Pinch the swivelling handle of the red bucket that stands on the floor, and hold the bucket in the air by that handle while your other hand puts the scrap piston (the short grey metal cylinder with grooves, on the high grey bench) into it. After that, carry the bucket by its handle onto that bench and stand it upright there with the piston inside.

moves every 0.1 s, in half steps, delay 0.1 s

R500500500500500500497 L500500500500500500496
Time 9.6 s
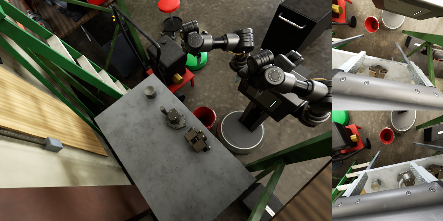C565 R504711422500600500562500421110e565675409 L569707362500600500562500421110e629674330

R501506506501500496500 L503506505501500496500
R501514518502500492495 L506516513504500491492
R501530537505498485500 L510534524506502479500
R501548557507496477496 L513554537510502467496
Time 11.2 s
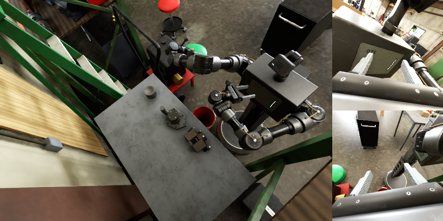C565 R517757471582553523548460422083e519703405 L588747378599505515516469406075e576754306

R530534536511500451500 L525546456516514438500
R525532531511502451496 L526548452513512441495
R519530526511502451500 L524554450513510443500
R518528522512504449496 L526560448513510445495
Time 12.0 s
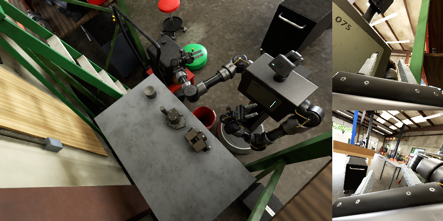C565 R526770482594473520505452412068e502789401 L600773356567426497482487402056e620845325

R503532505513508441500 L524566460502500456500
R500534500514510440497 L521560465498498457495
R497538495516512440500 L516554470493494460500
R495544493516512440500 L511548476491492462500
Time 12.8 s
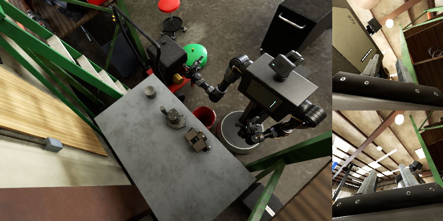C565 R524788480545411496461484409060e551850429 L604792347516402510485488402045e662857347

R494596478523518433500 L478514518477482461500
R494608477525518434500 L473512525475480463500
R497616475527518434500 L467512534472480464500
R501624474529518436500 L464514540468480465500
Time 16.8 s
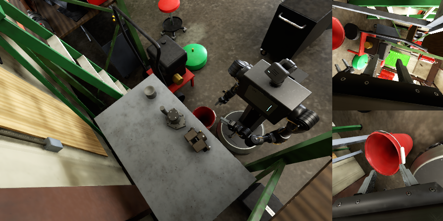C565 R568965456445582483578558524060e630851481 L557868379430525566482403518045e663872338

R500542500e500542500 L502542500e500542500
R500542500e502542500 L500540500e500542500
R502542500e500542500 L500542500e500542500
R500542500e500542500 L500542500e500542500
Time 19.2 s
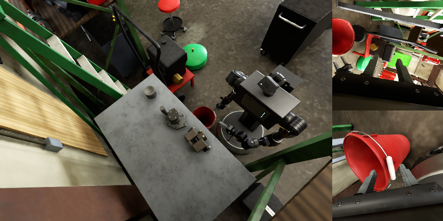C565 R564999454445581483578558523060e627885479 L557896379430525566482403518045e662904337

R467546483
R468542486
R473534491
R479526494
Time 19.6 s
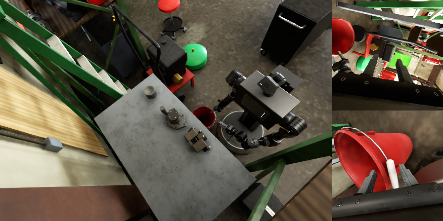C565 R557999451445582483578558523060e617892473 L557896379430525566482403518045e662904337

R485510495
R489494496
R496476499
R500460500
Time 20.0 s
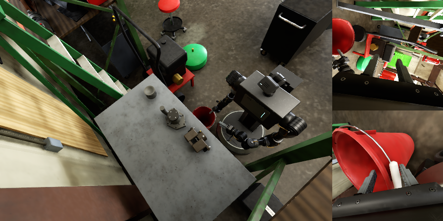C565 R554999450445582483579557523060e613895471 L557896379430525566482403518045e662904337

R500450500
R498444500500500500495
R494440499500500502500
R488436498499500504483
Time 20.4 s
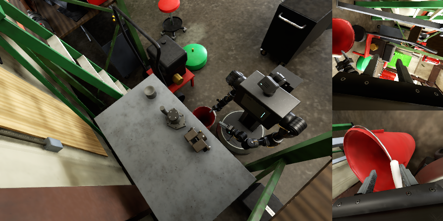C565 R554998450445582484579557523055e622888479 L557896379430525566482403518045e662904337

R479434494498500508500
R469434490496500511489e524480513
R458438486495500517500
R448444484493500523493
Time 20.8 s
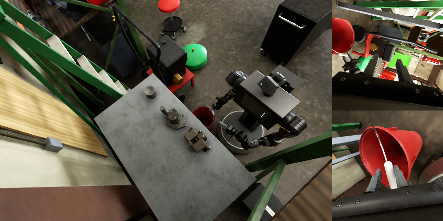C565 R549986448441579482575562522032e626884482 L557896379430525566482403518045e662904337

R436456482493500525500
R429468478491500525496
R423480475492500523500
R423488477494500519500
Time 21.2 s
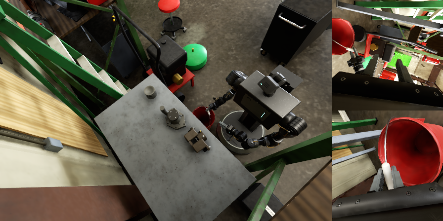C565 R533977444427564478562576518021e623886480 L557896379430525566482403518045e662904337

R427494478495500515500
R439496480496500509500
R456498485499500506500
R471500490
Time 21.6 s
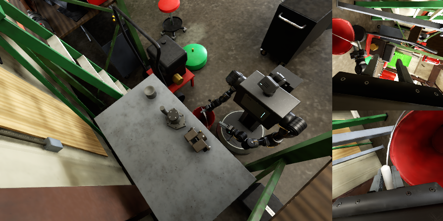C565 R521976440422558476556582516021e616891478 L557896379430525566482403518045e662904337

R487502495
hold
hold
R500500500500500500479
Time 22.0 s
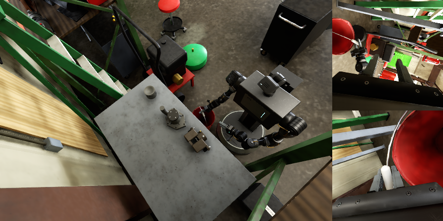C565 R518976439422557477555582517021e613892477 L557896379430525566482403518045e662904337

hold
hold
hold
hold
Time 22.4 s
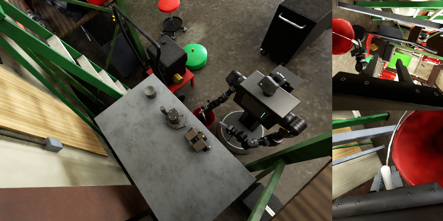C565 R518976439422557477555582517019e613892477 L557896379430525566482403518045e662904337

hold
R500498500
R500492500e502494498 L500494500e500494500
R500482500e502484498 L500484500e500484500
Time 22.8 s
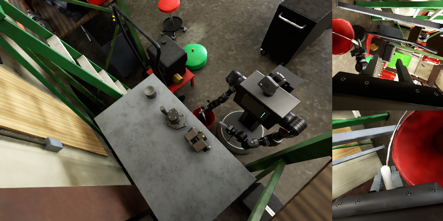C565 R518976439422558477555582517019e613892477 L557896379430525566482403518045e662903337

R500470500e500472500 L502472498e502472502
R502460500e502462500 L502464498e502462502
R502452500e502456502 L500456500e500456500
R500448500e503452505 L500450500e496456497
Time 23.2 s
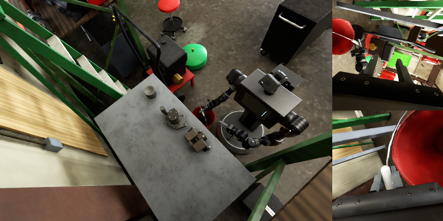C565 R518968439422558477555582517019e614885477 L557888379430525566482403518045e662896337

R500442500e505452507 L500444500e495456495
R500448500e504454503 L500450500e496458497
R500454500e502456500 L500456500e500458500
R502458500e500458500 L502458500e502458500
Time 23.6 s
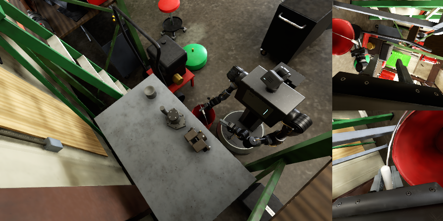C565 R518958439422558477555582517019e614877477 L557879379430525566482403518045e661889337

R502458500e500458500 L502460500e502458500
R502456500e500458500 L500460500e502458500
R500454500498500500500e500456502 L500456498e500456500
R500456500e500456500 L500456498e500456500
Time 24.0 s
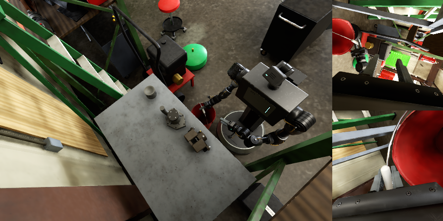C565 R518949439422557477555582517019e614868477 L557870379430525566482403518045e661880337

R500456500e500456500 L500458500e500458500
R500456500e500458500 L500460500e502458500
R502454498e502456502 L502456500e500458500
R502456500e500458500 L502458500e502458500
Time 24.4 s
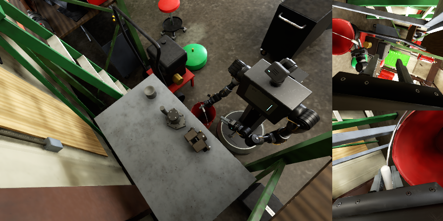C565 R518941439422558477555582516019e614859477 L557861379430525566482403518045e661871337

R502456500e500456500 L500458500e500458500
R500456500e500458500 L500458500e500458500
R500456498e500458502 L500456500e500458500
R500456500e500458500 L500458500e502458502
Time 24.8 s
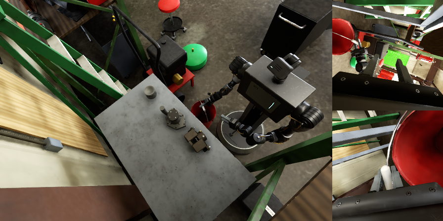C565 R518931439422557477555582516019e614850477 L557852379430525566482403518045e661862337

R502456500e500458500 L500458498e502458500
R500456500e500456500 L502458498e502456500
R500454500e500456502 L502456500e500456500
R500454500e500456502 L500456500e500456500
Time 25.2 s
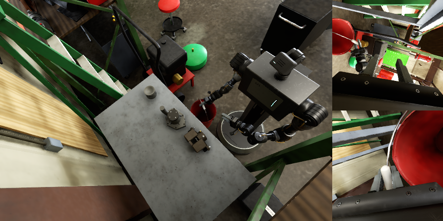C565 R518923439422557476555582516019e614841477 L557843379430525566482403518045e661853337

R502458500e500456500 L500458500e502458500
R502464500e496460497 L500466500e506458503
R500472500e497466495 L502474500e505464505
R500482500e496480497 L500484500e504478503
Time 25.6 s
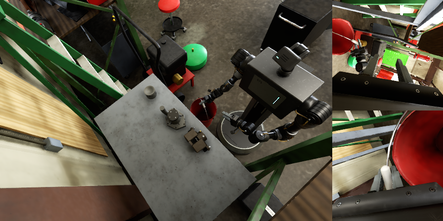C565 R518915439422557476555582516019e614832477 L557835379430525566482403518045e661844337

L500494500e502492500
R502496498
hold
hold
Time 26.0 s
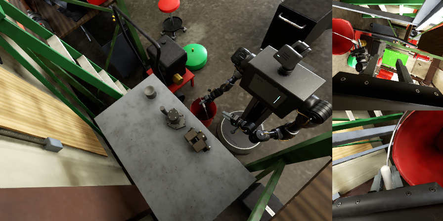C565 R518914439422557476555582516019e613830476 L557834379430525566482403518045e662841337

hold
R500494498500496500500
R503492493500492500500
R505488487500488500500
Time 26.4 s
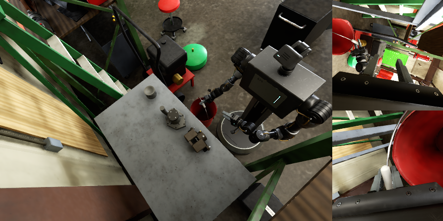C565 R518913439422557474555582518019e613829478 L557834379430525566482403518045e662841337

R508484481500484500500
R509476475500476500500
R510472471500470500500
R510470467500468500500
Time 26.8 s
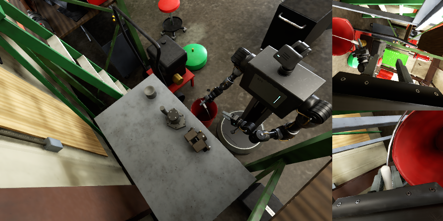C565 R520909434426558465552582525019e612828482 L557834379430525566482403518045e662841337

R513468464498466500500
R513466462498466500500
R513464462500464500500
R513464462500464502500
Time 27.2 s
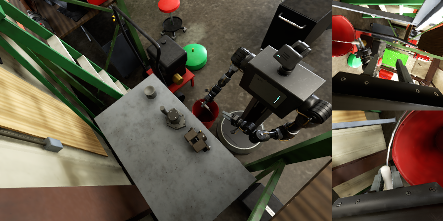C565 R522903427437558448544582537019e606824492 L557834379430525566482403518045e662841337

R515462462498464500500
R515462462498466500500
R515460464500466500500
R515458462500466500500
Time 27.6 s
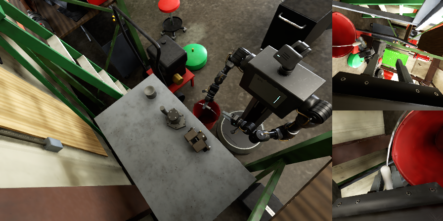C565 R525896419453557433533582547019e597820500 L557834379430525566482403518045e662841337

R515458462500466500500
R518458461500464500500
R518456461500464500500
R518454461498466500500
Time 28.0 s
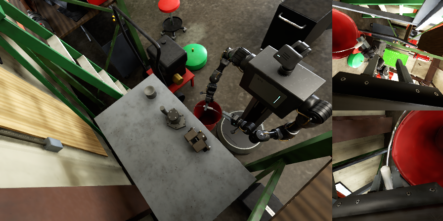C565 R528887411471558424521582554019e585816506 L557834379430525566482403518045e662841337

R518452459498466500500 L500500500500502500500
R518452459500464500500
R518450459500464500500
R518450461498466500500 L500500498
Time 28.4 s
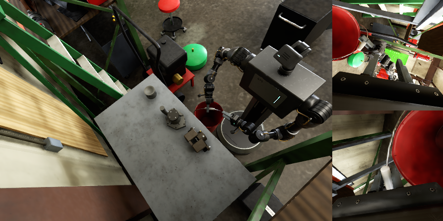C565 R532878402491558419506582557019e571813508 L557834379430525567482403518045e661841337

R520450461498466500500
R522450461500466502500
R522448461500464502500 L500500500
R524448462500464500500
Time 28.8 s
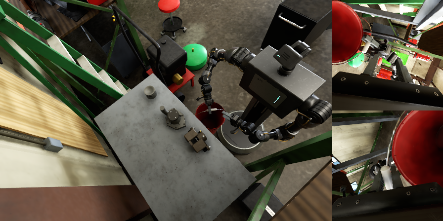C565 R537866393514557419490582556019e552811504 L557834379430525567482403518045e661841337

R524446462500466498500
R523448464500466500500
R523448464498464500500
R523448466498464500500
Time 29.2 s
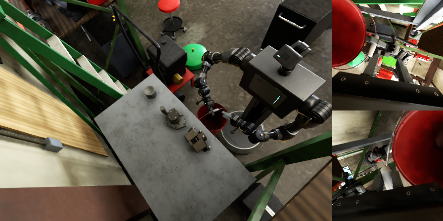C565 R542856385534557426476582552019e538810495 L557834379430525567482403518045e661841337

R523448466500466500500
R523450468500466500500
R520454471500468500500 L500500500
R517460477500474500500 L498500502
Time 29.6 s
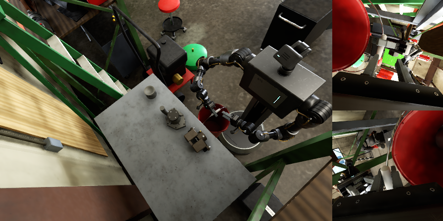C565 R546847379549558435465582546019e528810485 L557834379430525567482403518045e661841337

R514468482498478500500 L495500507
R511476486498484500500e470490468 L489502512
R506484491500490500500e475486481 L482506517500502498500
R503490496500496500500e485490491 L475510524
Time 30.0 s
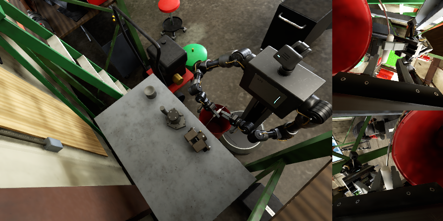C565 R549841375558557443459582540019e519808474 L554834381431526567482403518045e659841338

L472510529500500500500
L470510531
L470510529
L475510526
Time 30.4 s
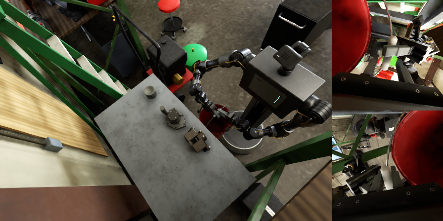C565 R549841375559557443459582540019e519808474 L549836387431525568482403518045e655841342

L480508521
L485506513
R500498500 L490504508
hold
